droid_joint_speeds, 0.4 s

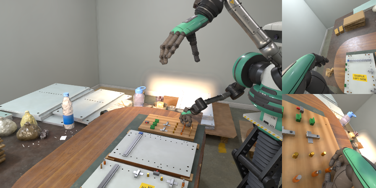R joints -32 41 3 128 -2 -94 96, 271 -405 212, 0 -1 -100, 26 -96 1, 10, tips 17 30 106, 18 65 108, 6 44 75, -10 40 66, -21 39 59. L joints 108 14 -49 50 52 -103 25, 597 142 768, 0 0 -100, -100 0 0, 96, tips 15 12 123, 21 -106 124, 4 -106 125, -13 -107 122, -28 -104 102. Torso joints 409. Base. Camera 883 765 884, -23 -91 -33, -97 24 2

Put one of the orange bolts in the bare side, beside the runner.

[0.00, 0.00, 0.00, 0.00, 0.00, 0.00, 0.00, 0.99, 0.000, 0.013, 0.000, 0.003, -0.019, 0.000, 0.000, 0.000, 0.000, 0.000, 0.000, 0.000, 0.000, 0.000, 0.000, 0.00, 0.00, 0.00, 0.00, 0.00, 0.00, 0.00, 0.00, 0.000, 0.000, 0.000, 0.000, 0.000, 0.000, 0.000, 0.000, 0.000, 0.000, 0.000, 0.000, 0.000, 0.000, 0.000, 0.000, 0.000, 0.000, 0.000]
